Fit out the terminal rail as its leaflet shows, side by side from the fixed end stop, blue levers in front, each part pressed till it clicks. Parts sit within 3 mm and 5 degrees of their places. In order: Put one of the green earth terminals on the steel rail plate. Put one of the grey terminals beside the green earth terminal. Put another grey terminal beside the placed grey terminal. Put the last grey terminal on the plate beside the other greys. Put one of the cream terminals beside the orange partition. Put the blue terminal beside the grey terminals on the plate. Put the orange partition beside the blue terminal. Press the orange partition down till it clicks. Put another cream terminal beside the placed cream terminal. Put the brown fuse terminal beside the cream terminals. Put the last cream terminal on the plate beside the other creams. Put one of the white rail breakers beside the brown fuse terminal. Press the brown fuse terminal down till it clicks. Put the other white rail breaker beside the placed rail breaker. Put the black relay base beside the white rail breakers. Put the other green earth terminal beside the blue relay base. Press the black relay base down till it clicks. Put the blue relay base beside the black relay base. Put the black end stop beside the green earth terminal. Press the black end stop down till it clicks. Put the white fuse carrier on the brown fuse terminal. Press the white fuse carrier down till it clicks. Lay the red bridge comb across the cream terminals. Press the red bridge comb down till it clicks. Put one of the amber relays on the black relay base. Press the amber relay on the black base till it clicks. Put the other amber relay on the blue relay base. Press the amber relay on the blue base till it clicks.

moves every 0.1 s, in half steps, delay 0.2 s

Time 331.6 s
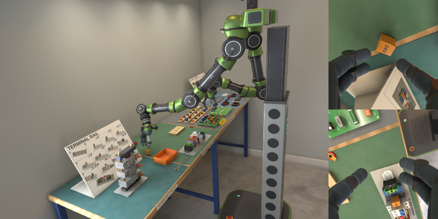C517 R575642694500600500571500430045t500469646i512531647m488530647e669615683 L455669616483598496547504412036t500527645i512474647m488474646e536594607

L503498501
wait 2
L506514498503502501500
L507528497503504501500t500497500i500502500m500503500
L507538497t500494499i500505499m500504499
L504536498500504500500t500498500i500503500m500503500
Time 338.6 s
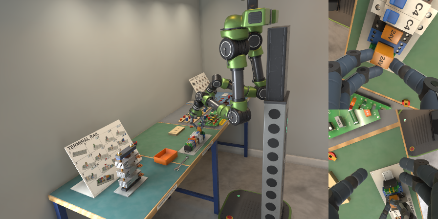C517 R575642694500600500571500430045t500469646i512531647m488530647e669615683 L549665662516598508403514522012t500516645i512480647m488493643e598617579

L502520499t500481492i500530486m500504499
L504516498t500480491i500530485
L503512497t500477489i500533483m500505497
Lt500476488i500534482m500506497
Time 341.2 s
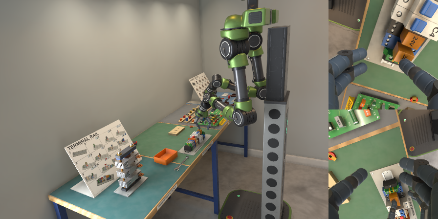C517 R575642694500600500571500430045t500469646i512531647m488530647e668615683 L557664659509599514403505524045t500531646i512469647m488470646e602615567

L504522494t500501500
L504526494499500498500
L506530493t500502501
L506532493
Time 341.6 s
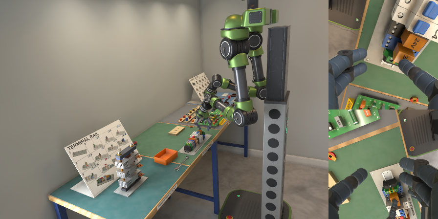C517 R575642694500600500571500430045t500469646i512531647m488530647e669615683 L557666658508599515403504524043t500530644i512469647m488469646e602615566

L506532493t500505502
Lt500505503
Lt500506503
Lt500507504
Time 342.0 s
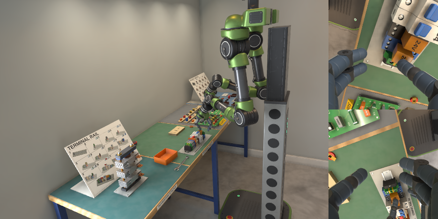C517 R575642694500600500571500430045t500469646i512531647m488530647e669615683 L557666658506598517403501524042t500528643i512469647m488469646e603614565

Lt500508504
hold
L503526497t500509504
L500522500
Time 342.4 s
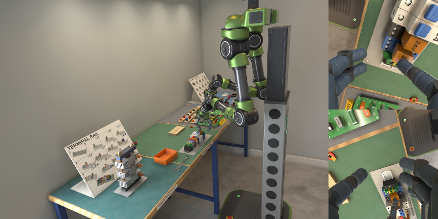C517 R575642694500600500571500430045t500469646i512531647m488530647e669615683 L557666658505598517403501524042t500529645i512469647m488469646e603614564

L499516503t500509503
L499512503
hold
L500516500t500505501
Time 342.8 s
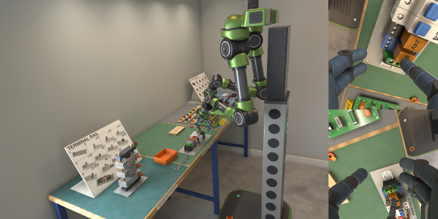C517 R575642694500600500571500430045t500469646i512531647m488530647e669615683 L557666658506599516403502524046t500533646i512469647m488469646e603615565

L501522497
L503526497
L502528495t500505501
L502528495
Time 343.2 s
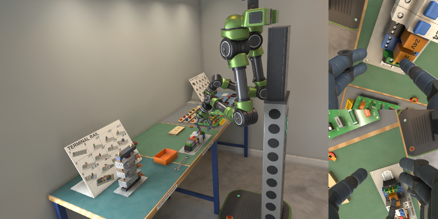C517 R575642694500600500571500430045t500469646i512531647m488530647e669615683 L557666659506598516403502524045t500532646i512469647m488469646e602615566

L502528495t500505501
hold
hold
L499508498
L498490501
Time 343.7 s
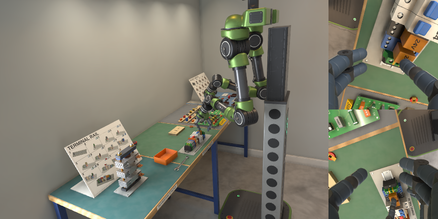C517 R575642694500600500571500430045t500469646i512531647m488530647e669615683 L557667659505598517403501524045t500532645i512469647m488469646e602615565

L497480503
L497470503t500506501i500498500m500498500
L500448500t500500499
L502422495t500498499m500498500
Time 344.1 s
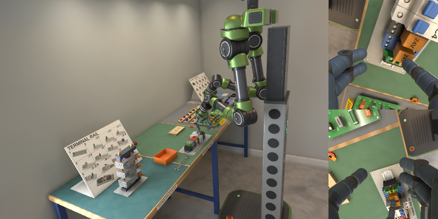C517 R575642694500600500571500430045t500469646i512531647m488530647e668615683 L557665659508599515403504525050t500536647i512469647m488469646e602615566

L504392494t500497499
L502372495500498500500
L503372497
L502386499
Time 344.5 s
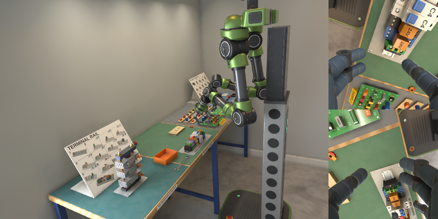C517 R575642694500600500571500430045t500469646i512531647m488530647e668615683 L557648658509598515403505524050t500535646i512467647m488468646e601615569

L501412502
L500438504499502498500
L502466504
L501484502
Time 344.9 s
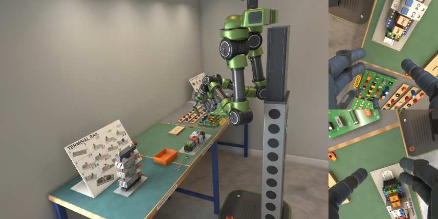C517 R575642694500600500571500430045t500469646i512531647m488530647e668615683 L557632659509598515403505524050t500535646i512467647m488467646e599617576

hold
hold
hold
hold
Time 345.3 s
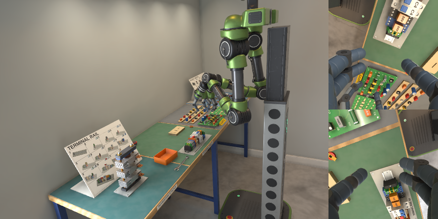C517 R575642694500600500571500430045t500469646i512531647m488530647e668615683 L557630659509598515403506524050t500535646i512467647m488467646e598617577

hold
hold
L502502499
hold
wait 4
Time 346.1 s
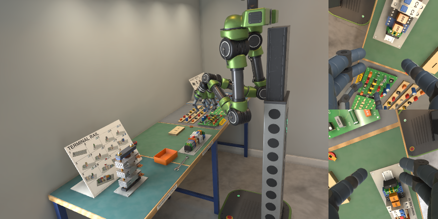C517 R575642694500600500571500430045t500469646i512531647m488530647e668615683 L557630659509598515403506524050t500535646i512467647m488467646e598617577

hold
hold
hold
hold
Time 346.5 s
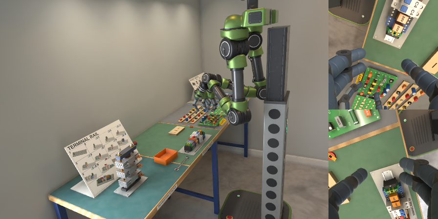C517 R575642694500600500571500430045t500469646i512531647m488530647e668615683 L557630659509598515403506524050t500535646i512467647m488467646e598617577

hold
hold
hold
hold
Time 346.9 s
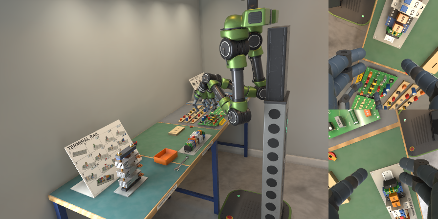C517 R575642694500600500571500430045t500469646i512531647m488530647e668615683 L557630659509598515403506524050t500535646i512467647m488467646e598617577

done
